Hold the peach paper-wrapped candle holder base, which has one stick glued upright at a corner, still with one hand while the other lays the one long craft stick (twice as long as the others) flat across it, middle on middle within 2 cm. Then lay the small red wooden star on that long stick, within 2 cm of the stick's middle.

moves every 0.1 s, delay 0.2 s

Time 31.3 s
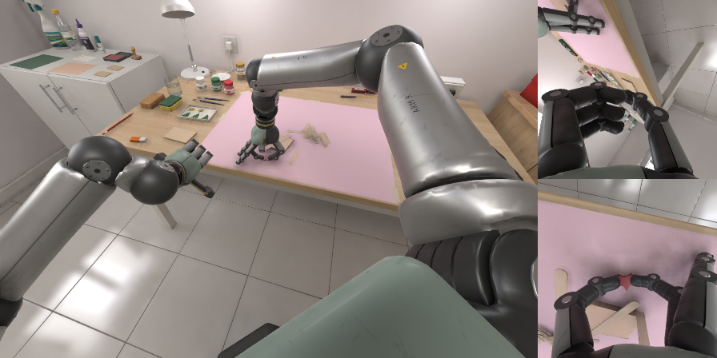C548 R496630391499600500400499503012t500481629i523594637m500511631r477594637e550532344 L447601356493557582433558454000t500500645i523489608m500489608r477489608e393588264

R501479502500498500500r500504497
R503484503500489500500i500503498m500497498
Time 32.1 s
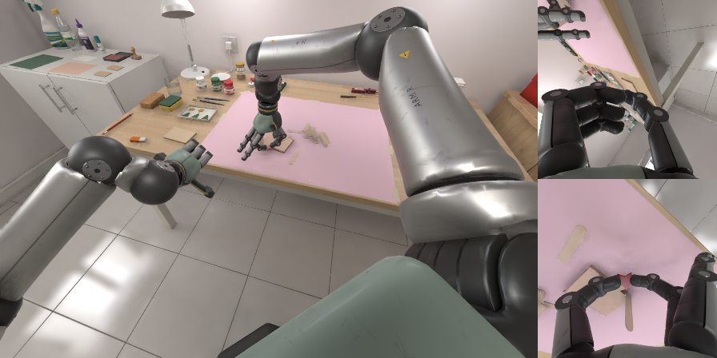C548 R499621396500600499410499456011t500482629i523595636m500511631r477596635e548526343 L447601356493557582433558454000t500500645i523489608m500489608r477489608e393588264

R506498510500465500500e490506501
R506497511500465500500e488504500
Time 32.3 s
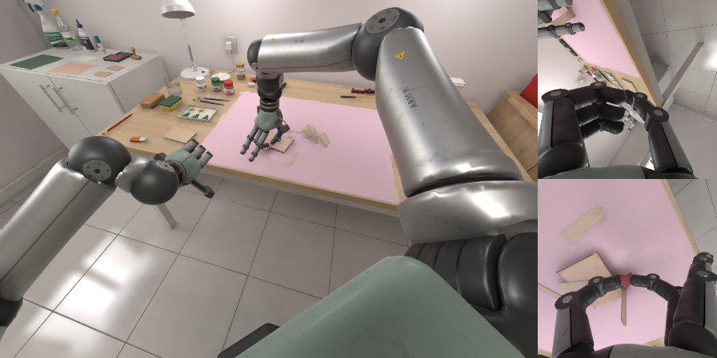C548 R500620399500600499426499433011t500482629i523594636m500511631r477596635e547526343 L447601356493557582433558454000t500500645i523489608m500489608r477489608e393588264

R506497511500465501500e488506501
R506498510500466501500e489506501
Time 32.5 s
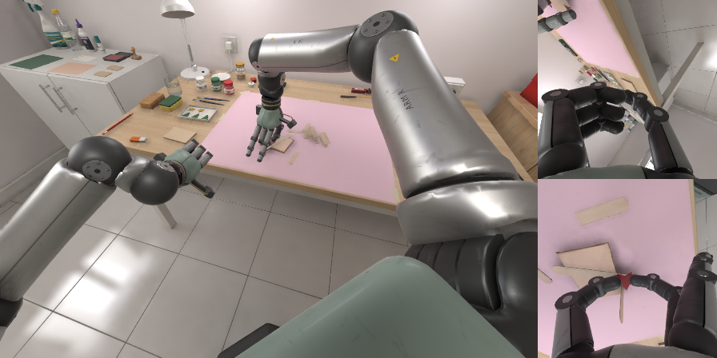C548 R502620402500600498452499412011t500482629i523594636m500511631r477596635e544527343 L447601356493557582433558453000t500500645i523489608m500489608r477489608e393588264

R506500510500469500500e486508501
R508501514500479500500e482514502
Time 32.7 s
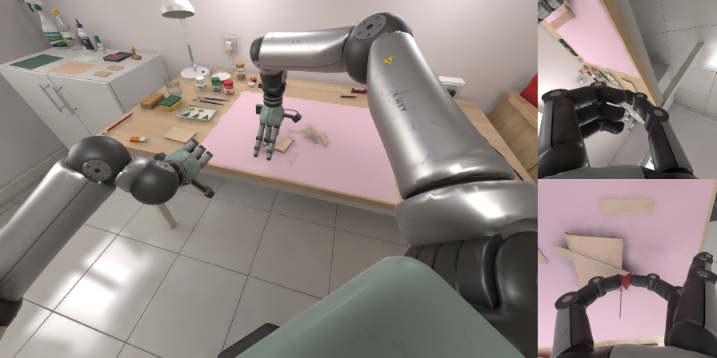C548 R503619404500600498471498404011t500482629i523594636m500511631r477596635e543528343 L447601356493557582433558454000t500500645i523489608m500489608r477489608e393588264

R510502518500491500500
R511503520501497500500
